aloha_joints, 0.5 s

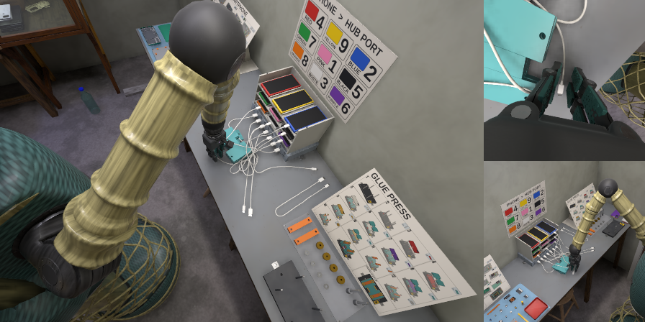R joints 138 8 13 123 -47 -25 -30, 601 -169 33, -1 -6 -100, -98 18 0, 21. Torso joints 653. Base. Camera 191 -501 943, 44 21 -87, 59 -80 10
[2.406, 0.131, 0.230, 2.146, -0.820, -0.428, -0.521, 0.19, 0.653, 0.000, 0.000, 0.000]

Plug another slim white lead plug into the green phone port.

[2.388, 0.107, 0.215, 2.144, -0.826, -0.401, -0.503, 0.19, 0.653, 0.000, 0.000, 0.000]
